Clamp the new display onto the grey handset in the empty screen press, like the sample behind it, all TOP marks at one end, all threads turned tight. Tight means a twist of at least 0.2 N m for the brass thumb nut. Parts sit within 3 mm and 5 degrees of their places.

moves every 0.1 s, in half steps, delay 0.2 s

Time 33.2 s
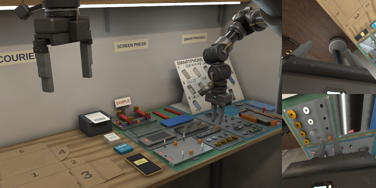C518 R579624541500600500443500582026e615520576 L464538389500600500543500590110e502459340

R502536502e506534496
R500520500500500502483e504516498
Re500500500
R500504498
hold
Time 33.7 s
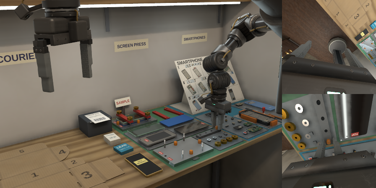C518 R579633542500600500443500582026e615526576 L464538389500600500543500590110e502459340

hold
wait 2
R500502500500500500490
hold
hold
R500488500
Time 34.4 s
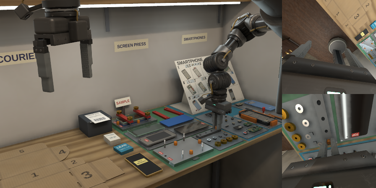C518 R579633542500600500443500582013e615526576 L464538389500600500543500590110e502459340

R498474498
R483462483
R463460465
R444466448
R434474438
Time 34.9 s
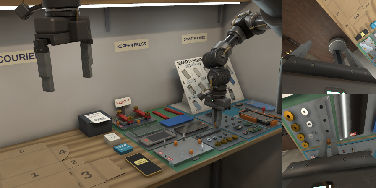C518 R578628541500600500443500582013e614524576 L464538389500600500543500590110e502459340

R426482431
R423486427
R417488423
R413490417e386494434
R409494415
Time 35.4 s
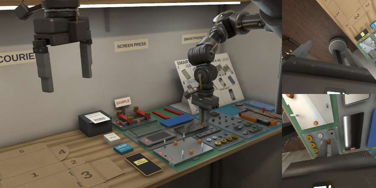C518 R561621525500600500443500582013e591522569 L464538389500600500543500590110e502459340

R407498413
R407502413
R407504413
R413510417
R417516419
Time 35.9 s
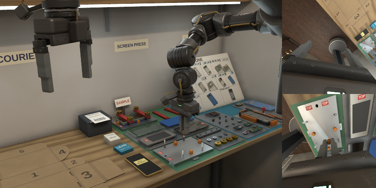C518 R536619501500600500443500582013e565522550 L464538389500600500543500590110e502459340

R434530438
R454542456
R475544477
R490538492
R500526502
